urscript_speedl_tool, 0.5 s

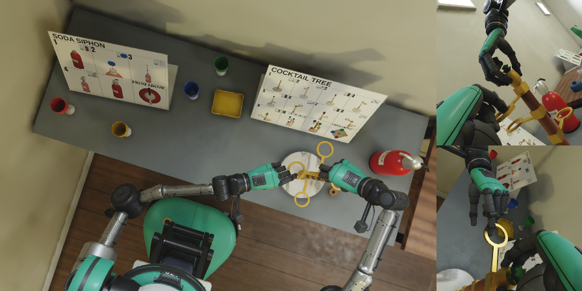R 353 1054 -38, 0 100 1, -82 0 57, 22, tips 15 28 124, 24 65 124, 6 66 124, -10 42 56, -22 42 51. L 227 1122 -37, 69 71 15, -69 71 -16, 40, tips 15 -9 124, 15 -84 125, 7 -44 74, -10 -40 66, -21 -39 59. Base. Camera 1414, 1 100 6, 100 -1 0

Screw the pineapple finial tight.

speedl(in_tool([0.002, -0.001, -0.001, 0.01, -0.01, 0.87]), a=5) # right
rq_move(235) # right
set_thumb([0.000, 0.000, 0.000]) # right
set_index([0.000, 0.000, 0.000]) # right
set_middle([0.000, 0.000, 0.000]) # right
set_ring([0.000, 0.000, 0.000]) # right
set_little([0.000, 0.000, 0.000]) # right
speedl(in_tool([0.000, 0.001, 0.000, 0.00, 0.00, 0.00]), a=5) # left
rq_move(151) # left
set_thumb([0.000, 0.000, 0.000]) # left
set_index([0.000, 0.000, 0.000]) # left
set_middle([0.000, 0.000, 0.000]) # left
set_ring([0.000, 0.000, 0.000]) # left
set_little([0.000, 0.000, 0.000]) # left
set_base([0.000, 0.000, 0.000])
